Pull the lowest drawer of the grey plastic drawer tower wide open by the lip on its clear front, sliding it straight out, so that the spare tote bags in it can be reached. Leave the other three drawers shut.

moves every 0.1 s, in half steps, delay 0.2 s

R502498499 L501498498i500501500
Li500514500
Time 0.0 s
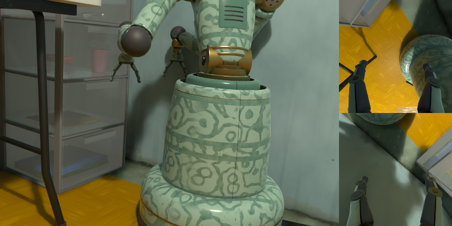C512 R508537630500600500402500478083t500451596i500549597e559512598 L464538569500600500598500522083t500550596i500451597e478502507

Li500525501
Li500537500
Li500542491
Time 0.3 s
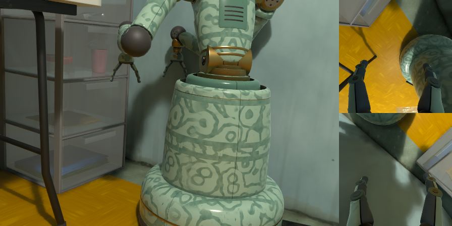C512 R508537630500600500402500478083t500451596i500549597e560512598 L463538568500600500598500522080t500550596i500458598e478502507

Li500539481
Li500529478
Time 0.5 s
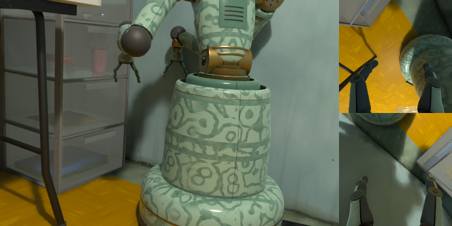C512 R508537630500600500402500478083t500451596i500549597e560512598 L463538568500600500598500522060t500550596i500479598e478502507

Li500516477
Li500507481
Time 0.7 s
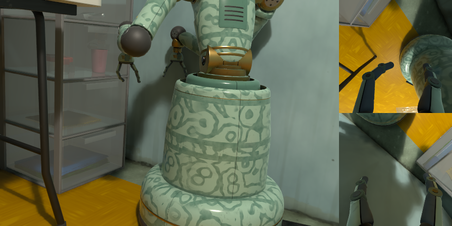C512 R508537630500600500402500478083t500451596i500549597e560512598 L463538568500600500598500522034t500550596i500504588e478502507

Li500502487
hold
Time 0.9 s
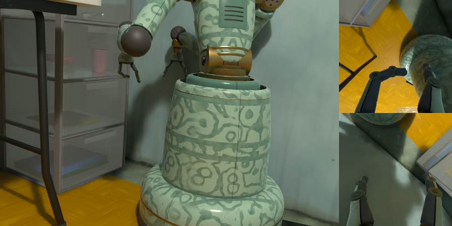C512 R508537630500600500402500478083t500451596i500549597e560512598 L463538568500600500598500522025t500550596i500513574e478502507

hold
hold
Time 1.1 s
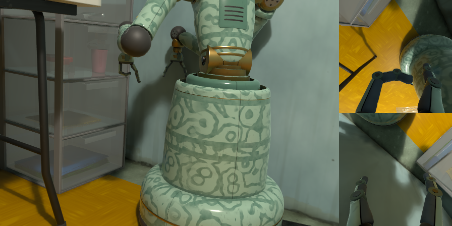C512 R508537630500600500402500478083t500451596i500549597e560512598 L463538568500600500598500522024t500550596i500514566e478502507

hold
L502498499
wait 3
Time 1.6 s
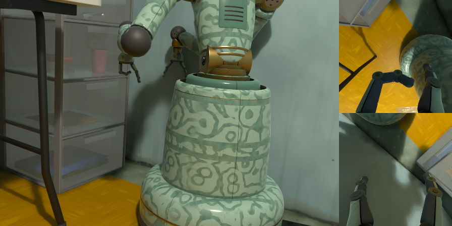C512 R508537630500600500402500478083t500451596i500549597e560512598 L464538568500600500598500522024t500550596i500514565e478502507

Lt500495502i500501503
Lt500475507i500501515
Lt500453505i500492530
Lt500439493i500483532
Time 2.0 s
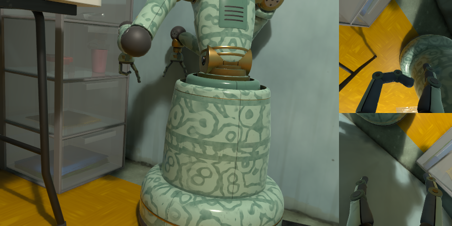C512 R508537630500600500402500478083t500451596i500549597e560512598 L464538568500600500598500522021t500547597i500515566e478502507

Lt500447484i500480523
Li500485510
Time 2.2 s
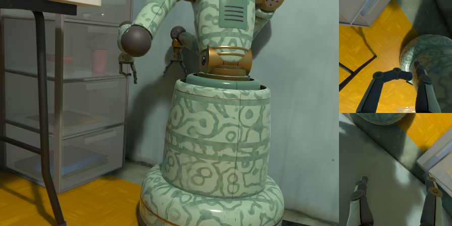C512 R508537630500600500402500478083t500451596i500549597e560512598 L464538568500600500598500522000t500519604i500512586e478502507

Lt500473486i500499501
Lt500487492i500514496
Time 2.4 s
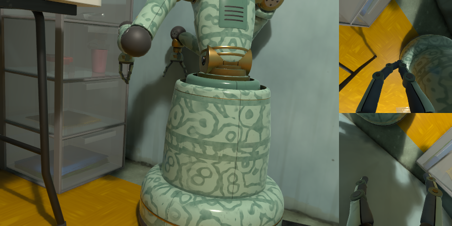C512 R508537630500600500402500478083t500451596i500549597e560512598 L464538568500600500598500522000t500497600i500491602e478502507

Lt500492493i500545470
Lt500501495i500545430
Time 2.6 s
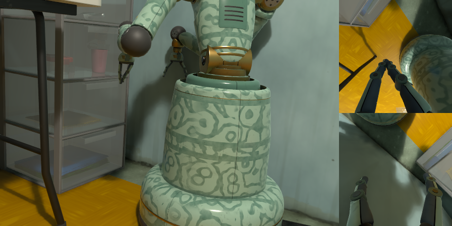C512 R508537630500600500402500478083t500451596i500549597e560512598 L464538568500600500598500522000t500488596i500483604e478502507

Lt500504493i500522414
Lt500502491i500511414
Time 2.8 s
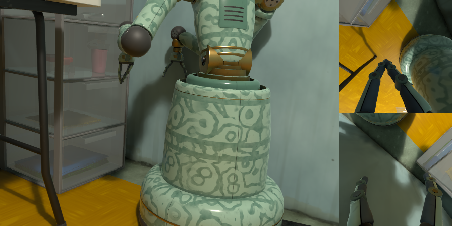C512 R508537630500600500402500478083t500451596i500549597e560512598 L464538568500600500598500522000t500493598i500489602e478502507

Li500501421
Lt500484491i500488436
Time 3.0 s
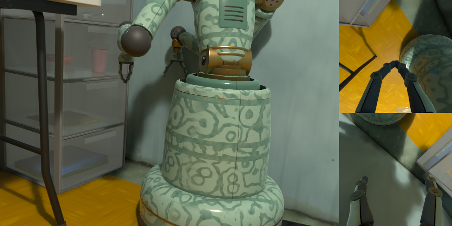C512 R508537630500600500402500478083t500451596i500549597e560512598 L464538568500600500598500522000t500513601i500513588e478502507

Lt500487493i500484454
Lt500491496i500485458
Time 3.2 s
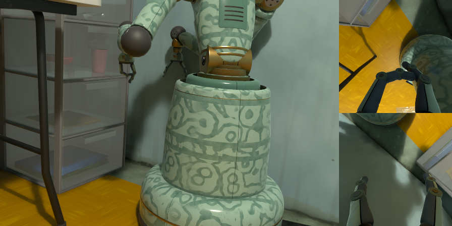C512 R508537630500600500402500478083t500451596i500549597e560512598 L464538568500600500598500522000t500509595i500519560e478502507

L502500501t500493497i500485460
L496508505501504502500i500487466
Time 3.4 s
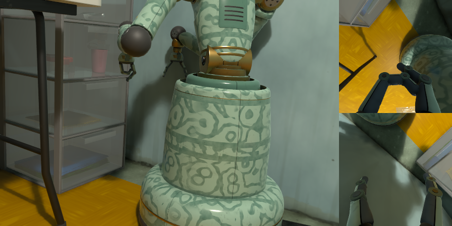C512 R508537630500600500402500478083t500451596i500549597e560512598 L464538568500600500598500522000t500506593i500516554e478502507

L488522511503510503500t500497498i500490480
L482538520503516505500t500497498e495514517
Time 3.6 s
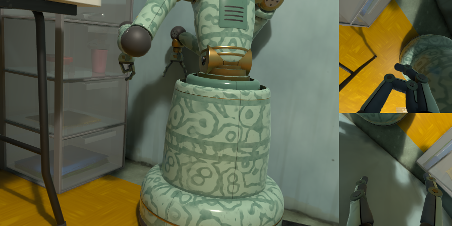C512 R508537630500600500402500478083t500451596i500549597e560512598 L464538569500600500598500522000t500504591i500512536e478502507

L476554526504524507500t500497497i500489481e495518526
L471570529503532511500t500497498e490518526
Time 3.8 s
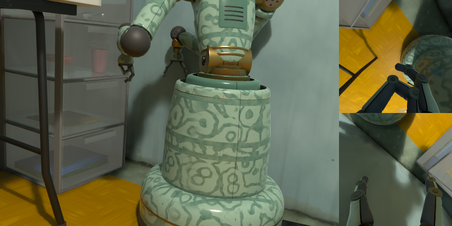C512 R508537630500600500402500478083t500451596i500549597e560512598 L462541570499600501599501517000t500505591i500512536e477503509

L466582530502542515500t500497498e487520532
L464592529500550521500t500497498i500488481e487520536
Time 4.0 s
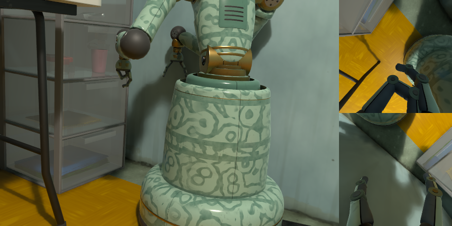C512 R508537630500600500402500478083t500451596i500549597e560512598 L459548574496600503600504507000t500506590i500512536e476505512

L463598527497560524500t500497497e486520540
L464600523492570527500e485520544
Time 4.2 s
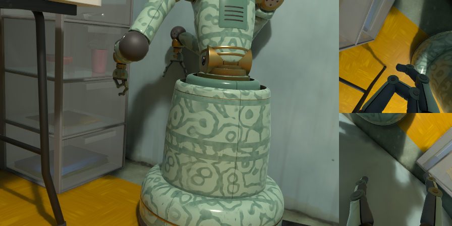C512 R508537630500600500402500478083t500451596i500549597e560512598 L455558577490599504599510490000t500506590i500512536e475507515

L463598519487578532500t500498498i500487482e485518546
L463592512482586532500t500498499e484516547
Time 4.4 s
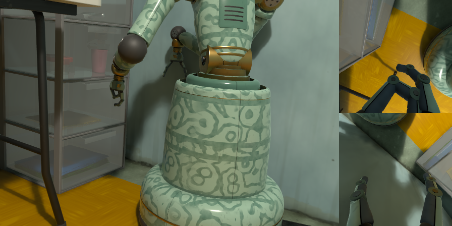C512 R508537630500600500402500478083t500450596i500549597e560513598 L450569580482598506592519466000t500506589i500512536e474509520

L465584506478590533500e485514546
L466574503476592533500t500498499i500487483e485512544
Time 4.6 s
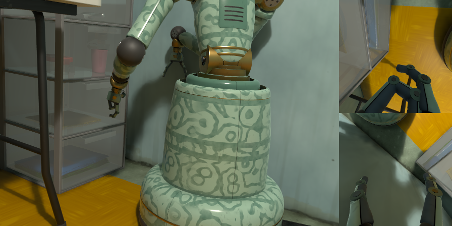C512 R508537630500600500402500478083t500450596i500549597e560512598 L446580582472596508574527438000t500507588i500512535e472511525

L468564497475592530500e486508542
L471552494473588528500i500487484e486506540
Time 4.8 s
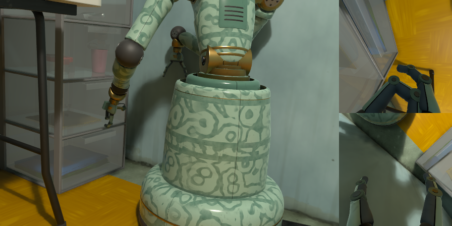C512 R508537630500600500402500478083t500450596i500549597e560513598 L442589583463592511544528415000t500507588i500511535e470513530

L473540492472582523500e489504536
L476532491475572520500
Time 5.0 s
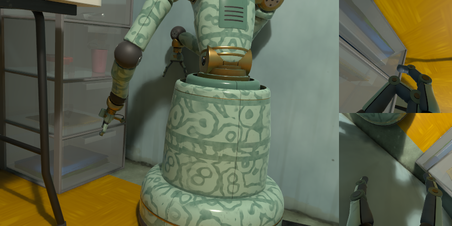C512 R508537630500600500402500478083t500450596i500549597e560512598 L438596583457589516509522403000t500508588i500510534e469513534

L478524489479560517500
L484514489482546513500i500487485
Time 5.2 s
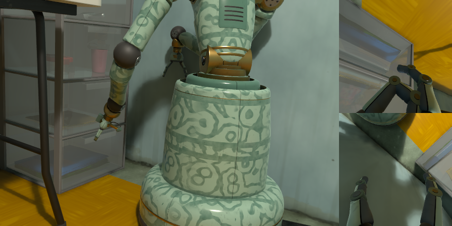C512 R508537630500600500402500478083t500450596i500549597e560512598 L435600582455587520478511403000t500508588i500510534e468513537

L490508493487530509500
L495504496494516505500
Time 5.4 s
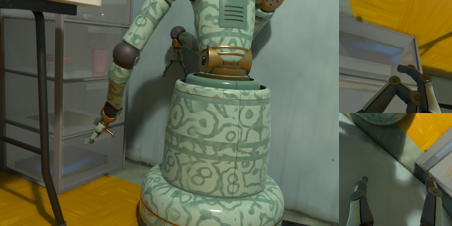C512 R508537630500600500402500478083t500451596i500549597e560512598 L432603581455586523457502410000t500508588i500509533e467513539

Li500488485
L502498499500500500500
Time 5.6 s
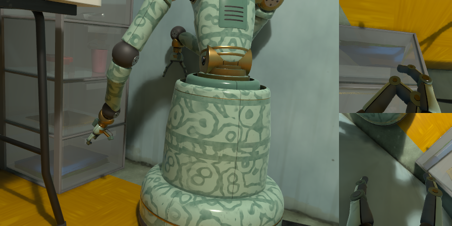C512 R508537630500600500402500478083t500450596i500549597e560512598 L431604581454586524449497414000t500508588i500509533e467513540

hold
Li500488486
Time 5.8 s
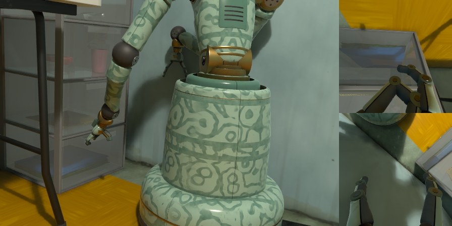C512 R508537630500600500402500478083t500451596i500549597e560512598 L431604581455586524448496415000t500508588i500509533e467513540

L496498501i500488485
L483500510
L470502518
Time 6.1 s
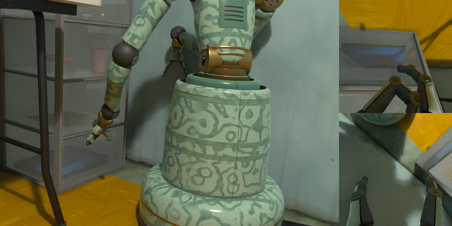C512 R508537630500600500402500478083t500450596i500549597e560512598 L431604581455586524448497415000t500508588i500509533e467513540

L461502526
L460502530
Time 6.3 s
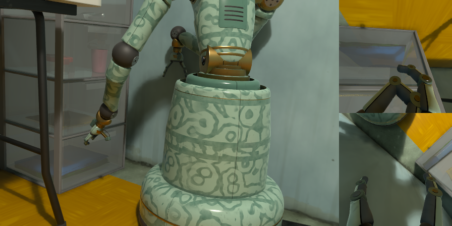C512 R508537630500600500402500478083t500450596i500549597e560512598 L428604583455586524448497415000t500508588i500509533e466514545

L471502527
L487498523
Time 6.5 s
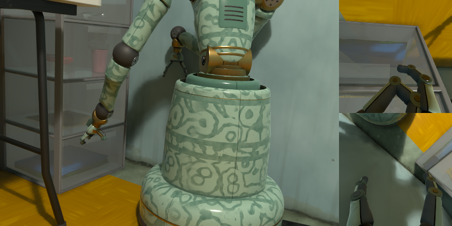C512 R508537630500600500402500478083t500450596i500549597e560512598 L423605586455586524448497415000t500508588i500509533e466514553

L502496521
L511496520
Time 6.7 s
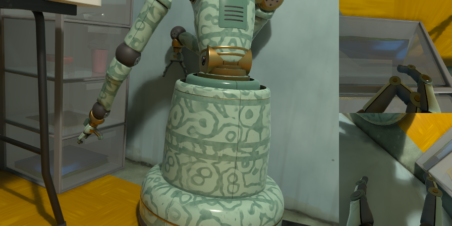C512 R508537630500600500402500478083t500450596i500549597e560512598 L421605589454586524448497415000t500508588i500509533e467514560

L514496517
L513496512
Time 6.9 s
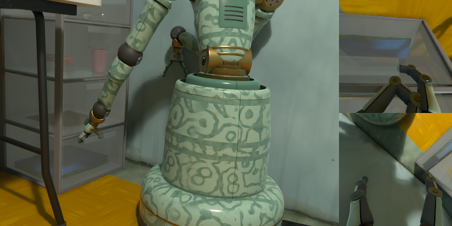C512 R508537630500600500402500478083t500450596i500549597e560512598 L422605591454586524448497415000t500508588i500509533e468514563

L509496505
hold
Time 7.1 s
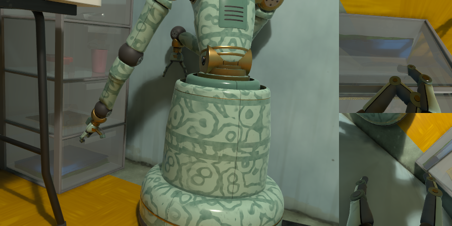C512 R508537630500600500402500478083t500450596i500549597e560512598 L423605593454586524448497415000t500508588i500509533e469514563

hold
hold
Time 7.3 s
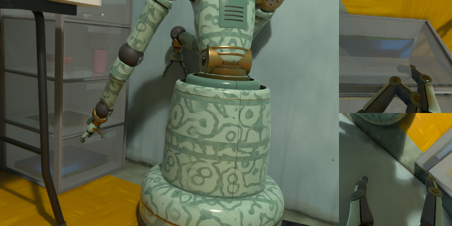C512 R508537630500600500402500478083t500451596i500549597e560512598 L423605593454586524448497415000t500508588i500509533e469514562

hold
L513496491
L525496484
L538494476t500496500
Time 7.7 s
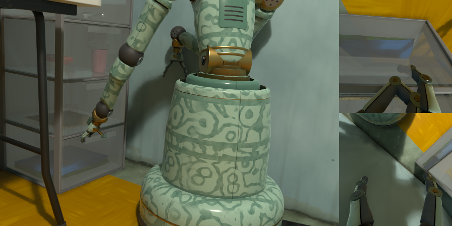C512 R508537630500600500402500478083t500450596i500549597e560512598 L424605593454586524448497415000t500508588i500509533e468514560

L554496466t500495499
L567496457498498499500t500492499
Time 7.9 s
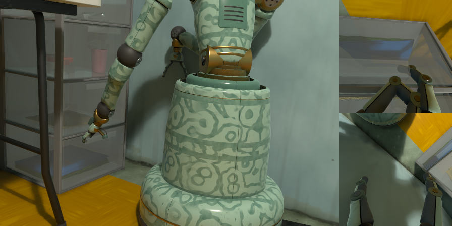C512 R508537630500600500402500478083t500450596i500549597e560512598 L426605591454586525448497415000t500508588i500509533e468515553

L577496451497498495500t500491498
L582496449493500490500t500491498
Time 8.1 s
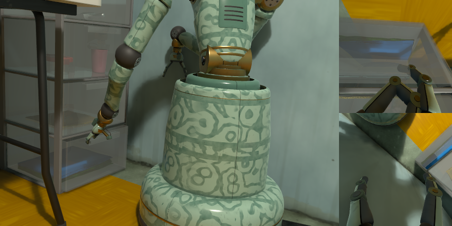C512 R508537630500600500402500478083t500450596i500549597e560512598 L433605587455586524448496415000t500508589i500509533e469515544

L583496449490500485500t500490497i500488486
L585498450488500478500t500489495i500489485
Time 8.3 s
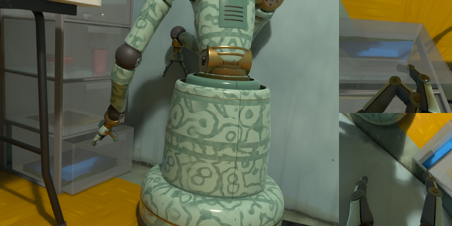C512 R508537630500600500402500478083t500450596i500549597e560512598 L441605582457587523448496415000t500506590i500508533e470514537

L586498448484500475500t500489496i500488486
L585496450483500472500t500489496i500490486
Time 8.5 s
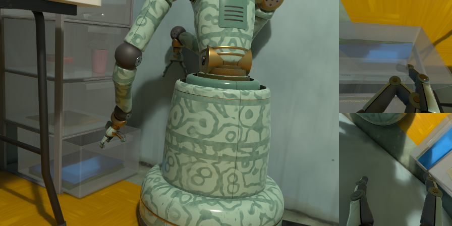C512 R508537630500600500402500478083t500451596i500549597e560512598 L450605576463591519448496415000t500505590i500507533e470513532

L585496450483500472500t500491498i500488487
L580498453484500475500t500491497i500490486
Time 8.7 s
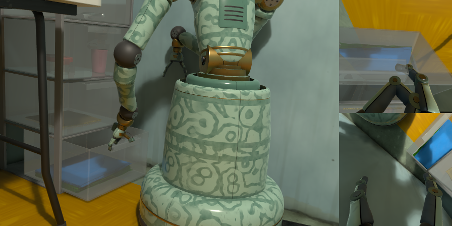C512 R508537630500600500402500478083t500450596i500549597e560512598 L459605570472595513447496415000t500504590i500507532e469511529

L575498455486500477500t500491497i500488487
L565498463490500485500t500492497i500491486
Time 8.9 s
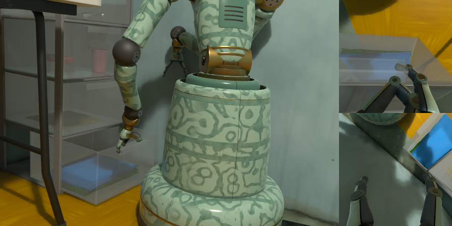C512 R508537630500600500402500478083t500450596i500549597e560512598 L467605565481598507447496415000t500504591i500507532e469510526

L553498469493500490500t500492498i500490486
L539498480496500493500t500493498i500491486
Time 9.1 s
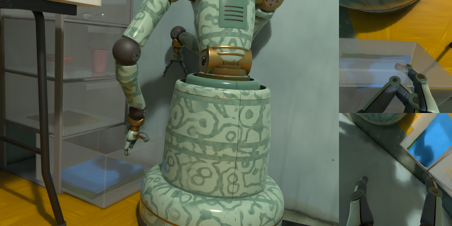C512 R508537630500600500402500478083t500450596i500549597e560512598 L475605560489599502447496416000t500504591i500507532e470510524

L527498487i500489487
L514498494t500493498
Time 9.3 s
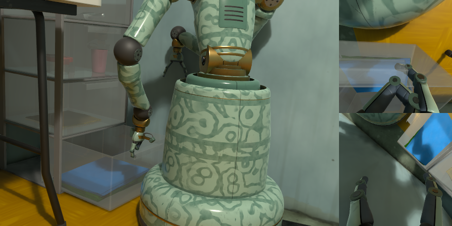C512 R508537630500600500402500478083t500450596i500549597e560512598 L479605557492600500446496416000t500504592i500507532e471510523

Li500490486
hold
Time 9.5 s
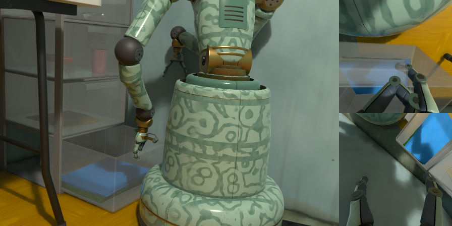C512 R508537630500600500402500478083t500450596i500549597e560512598 L481605556493600500446496416000t500504592i500507532e472510523

hold
L498498493i500489487
L491498487
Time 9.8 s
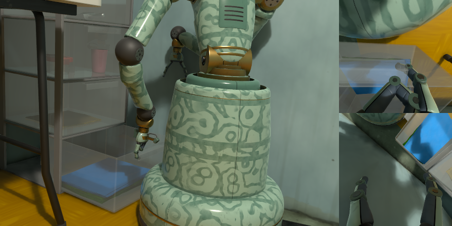C512 R508537630500600500402500478083t500450596i500549597e560512598 L482605556493600500446496416000t500505593i500507532e472510523

L484498477
L480496469498500499500i500490485
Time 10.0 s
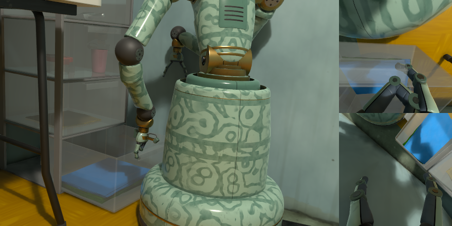C512 R508537630500600500402500478083t500450596i500549597e560512598 L481605555493600500446496416000t500503592i500507532e471509522

L483482474
L487464480t500500497i500489487
